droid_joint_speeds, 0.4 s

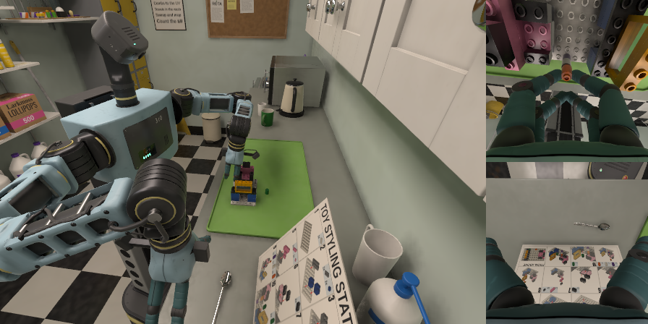R joints 99 66 -79 96 96 -108 -73, 466 -351 222, 0 0 -100, -25 97 0, 112, tips 19 -95 113, 19 94 113, -19 94 113, -19 -94 113. L joints 74 54 -77 129 -88 95 6, 326 148 80, -17 -6 -98, 37 -93 -1, 9, tips 18 12 130, 19 -13 131, -19 -6 130, -19 4 130. Torso joints 729. Base. Camera 646 -520 636, -31 77 -55, 93 37 0

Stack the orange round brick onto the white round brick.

[0.00, 0.00, 0.00, 0.00, 0.00, 0.00, 0.00, 0.00, 0.000, 0.000, 0.000, 0.000, 0.000, 0.000, 0.000, 0.000, 0.000, 0.000, 0.000, 0.000, -0.02, 0.01, -0.02, 0.01, -0.03, -0.02, -0.01, 1.00, 0.000, 0.000, 0.000, 0.000, 0.000, 0.000, 0.000, 0.000, 0.000, 0.000, 0.000, 0.000, 0.000, 0.000, 0.000, 0.000]
